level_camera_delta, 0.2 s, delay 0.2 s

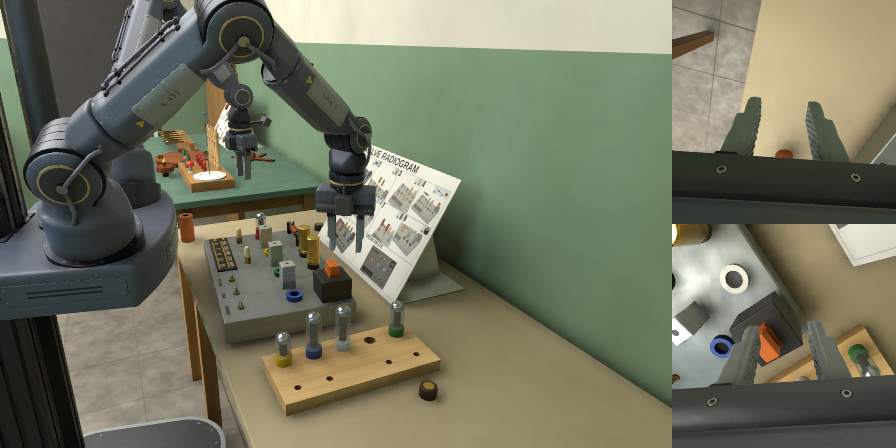R 22 388 909, 0 100 0, 99 0 -16, 42. L -270 376 1408, 0 100 0, 58 0 -81, 39. Base. Camera 538, 0 35 94, 100 -1 0

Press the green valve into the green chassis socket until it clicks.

R573520407500500500500 L500500500 B500500500
